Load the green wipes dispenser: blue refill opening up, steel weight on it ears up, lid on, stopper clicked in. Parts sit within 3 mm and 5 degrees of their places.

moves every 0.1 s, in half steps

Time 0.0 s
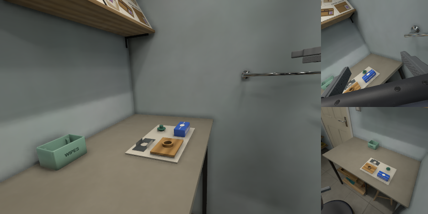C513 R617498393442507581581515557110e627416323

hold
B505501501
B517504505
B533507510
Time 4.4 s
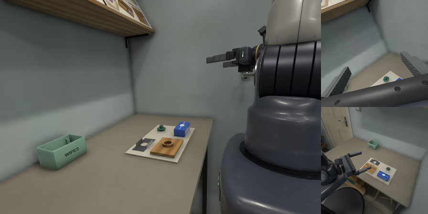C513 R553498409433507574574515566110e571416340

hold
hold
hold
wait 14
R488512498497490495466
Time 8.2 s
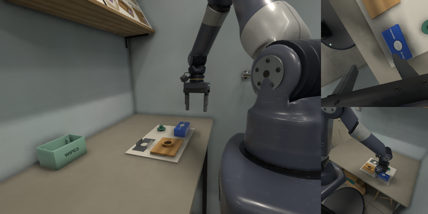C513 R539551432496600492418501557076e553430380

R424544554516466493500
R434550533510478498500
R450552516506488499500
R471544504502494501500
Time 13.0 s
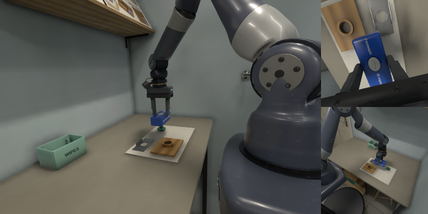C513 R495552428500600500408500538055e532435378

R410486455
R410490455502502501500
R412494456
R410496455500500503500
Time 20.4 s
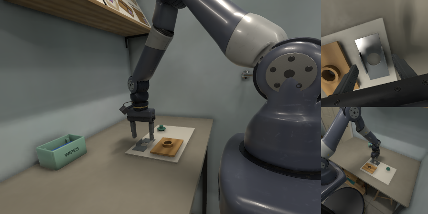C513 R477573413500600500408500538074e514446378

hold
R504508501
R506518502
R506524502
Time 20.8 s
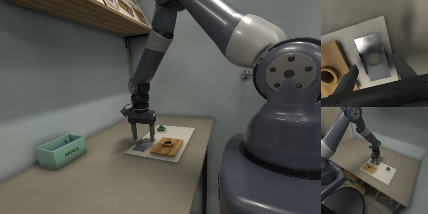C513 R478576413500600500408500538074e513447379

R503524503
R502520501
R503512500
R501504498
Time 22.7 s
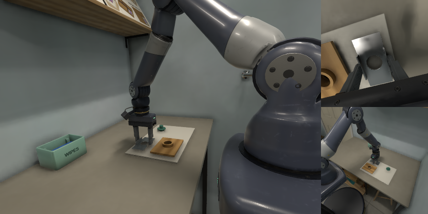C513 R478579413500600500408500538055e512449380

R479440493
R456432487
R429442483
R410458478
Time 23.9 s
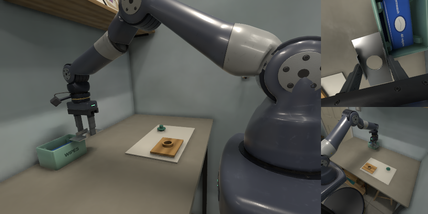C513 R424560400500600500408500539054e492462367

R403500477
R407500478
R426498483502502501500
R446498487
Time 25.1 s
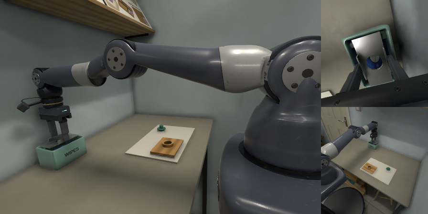C513 R401562394500600500408500539054e479494364

R503518500
R503522500
R502528501
R503524500
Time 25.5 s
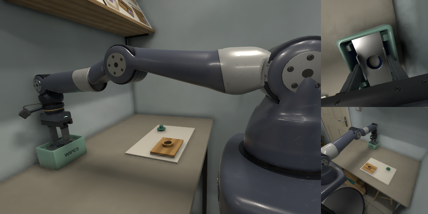C513 R401569394501600500408501539054e479497364

R504516501
R503508500
hold
hold
R503500500500500500510
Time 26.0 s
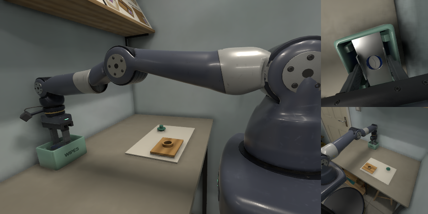C513 R401570394500600500408500539054e479498364

R503500500500500500505
hold
hold
hold
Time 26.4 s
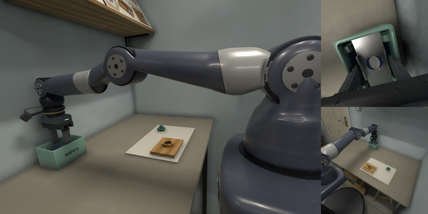C513 R401571394500600500408500539059e479498364

hold
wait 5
R504498501
hold
hold
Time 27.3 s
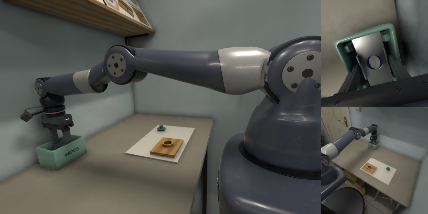C513 R401570395500600500408500539059e479497364

hold
R503482500
R503462500
R503442500
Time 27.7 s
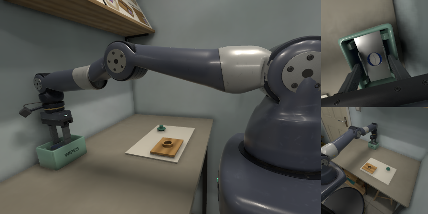C513 R401565395500600500408500539059e479495364

R506436499
R522442502
R540456505499502502500
R563480505497508503500
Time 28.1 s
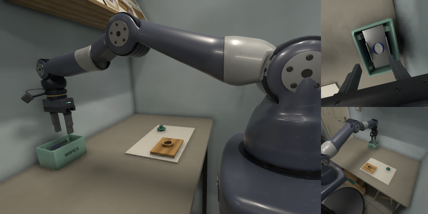C513 R406555395499600499409500540059e482480364

R579500505496514505500
R593508507496520505500
R599510506495524506508
R601512506494528508500
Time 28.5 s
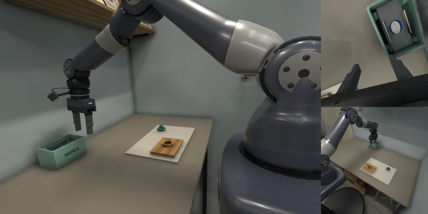C513 R426557397494600497416497554067e494458365

R604512505494530508500
R603514507492532506500
R600514507491534508500
R599514509491534508500
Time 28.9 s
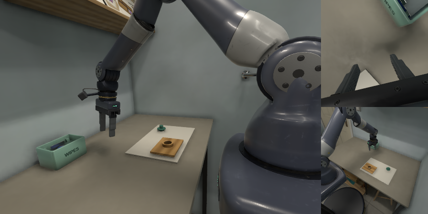C513 R444560398488599494430496571067e506445367

R599514506492532509500
R599516506492532509500
R597516508494534508500
R596514509494532508500
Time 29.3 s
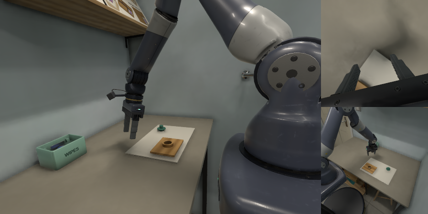C513 R468564400478597493453496588067e517438371

R599516509491532508500
R602516509492530506500
R599516509495526506500
R597516508495522506500
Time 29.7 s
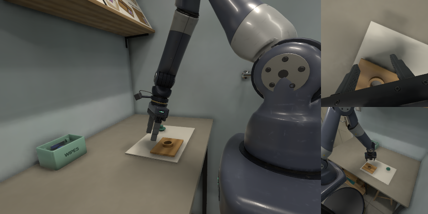C513 R489567402471595493473499596067e528435376

R595516508496518505500
R576512505497512503500
R556508505
R530504501
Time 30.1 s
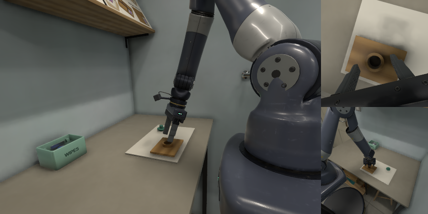C513 R504569404468594494480500598067e537434381

R511502499
hold
hold
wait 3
R498500499
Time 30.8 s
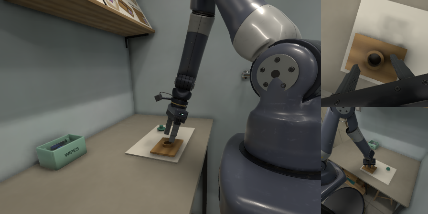C513 R505570403468595493480500598067e537434381

hold
R500500500
hold
hold
R494514498
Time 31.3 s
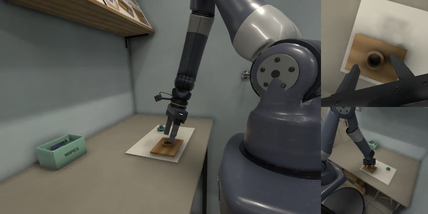C513 R504570403468595494480500598067e537435381

R490528497
R491530498
R498522499
R501512498
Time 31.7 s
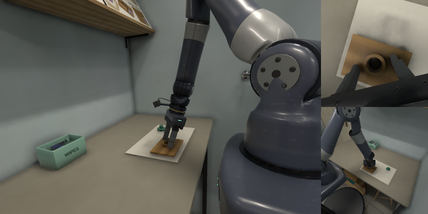C513 R503576403468595493480500598067e534439385

hold
hold
R502498501500502500460
R502500501500500500460
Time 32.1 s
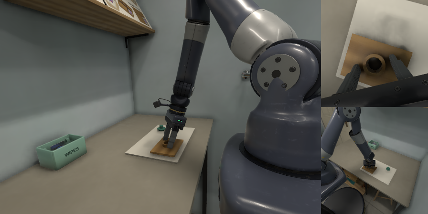C513 R503576403468595494480500598060e533439385

R500500500500500500460
R501500498500500500460
R501498498500500500460
R501498498500500500490
R500498500500500500490
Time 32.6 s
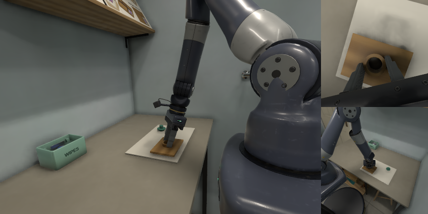C513 R503576403468595493480500598045e533439385

R500498500500500500490
hold
hold
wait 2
R501482498
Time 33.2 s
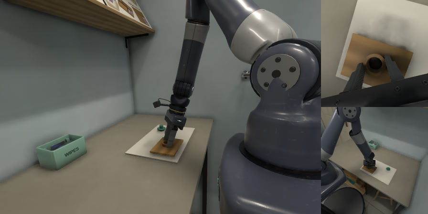C513 R503576403468595493480500598045e533439385

R498464499
R483442499
R464432496
R437440498
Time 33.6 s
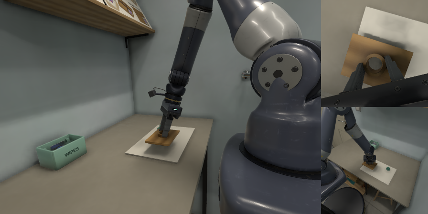C513 R497563403469595494480500598045e536432376

R416458498
R404468497
R400472496
R402478497
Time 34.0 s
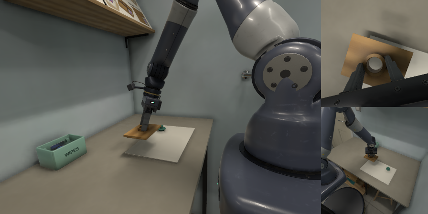C513 R476557402469595493480500598045e529431370

R399482497502502501500
R399488497
R400490496
R397494496
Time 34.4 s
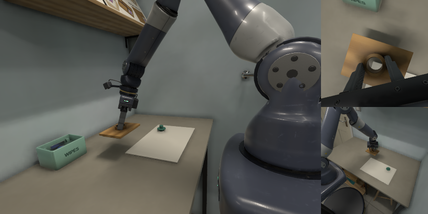C513 R454555401469595494481500598045e519436368

R399498497
R399500497
R400498496
R400498496
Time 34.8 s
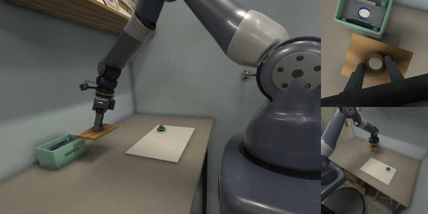C513 R432555400469595494481500598045e507445368

R402500497
R402500497499502502500
R409498497
R430498497
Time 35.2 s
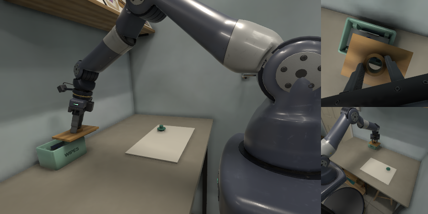C513 R411555400469595494482501598045e496457368

R453498497
R477498499502500501500
hold
hold
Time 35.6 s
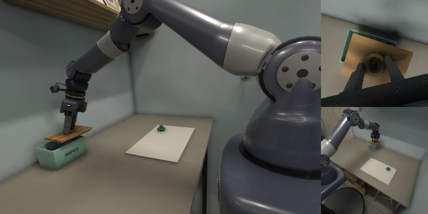C513 R407555400469595494482500598045e493462368

hold
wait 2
R502496501
R503496503
hold
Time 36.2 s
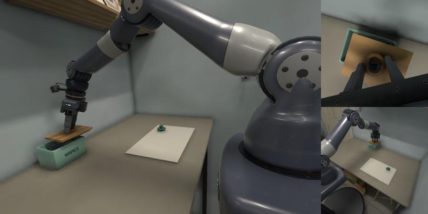C513 R407555400469595494482500598045e493462368

hold
hold
R490498490
R480500481
R473506473500498500500
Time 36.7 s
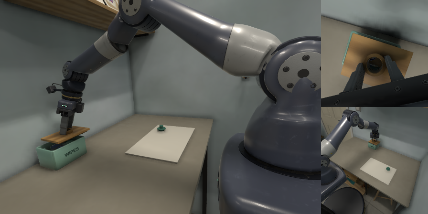C513 R404556398469595494482500598045e491463367

R473510476
R483516483
R495518493
R502516501
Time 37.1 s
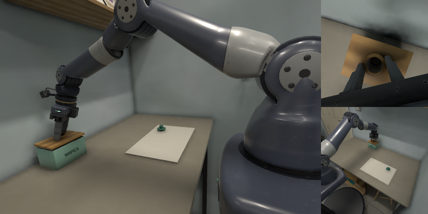C513 R400559394469595494481500598045e489467366

R502514501
R502508501
hold
hold
R503502500500500500511
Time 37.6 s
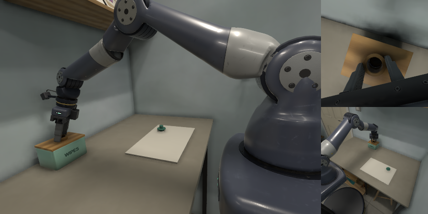C513 R400561394469595494481500598045e488468366

hold
hold
hold
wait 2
R502480501
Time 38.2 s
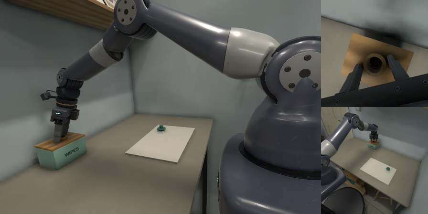C513 R400561394469595494481500598056e488468366

R506462502
R520452511
R541458523500504500500
R565474538500512503500
